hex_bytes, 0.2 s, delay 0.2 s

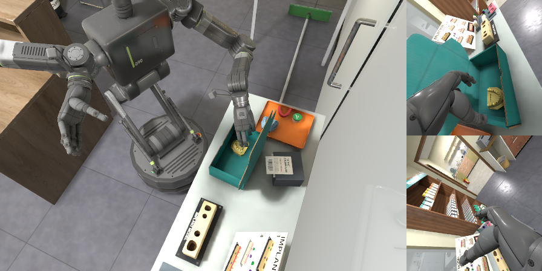R -325 614 374, 65 10 -76, -73 36 -58, 96, tips 15 -12 123, 21 106 124, 4 106 125, -13 107 122, -28 104 102. L 106 1028 604, 20 98 -5, 1 5 100, 83, tips 15 3 124, 23 -95 125, 6 -96 125, -10 -40 64, -21 -39 57. Base. Camera 1135, -5 86 51, 100 5 0

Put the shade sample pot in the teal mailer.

8007EF7F88008008000008008008008008008008008008008008008008008008006A59D679886F77A80A248800800800800800800800800800800800800800800800800800800
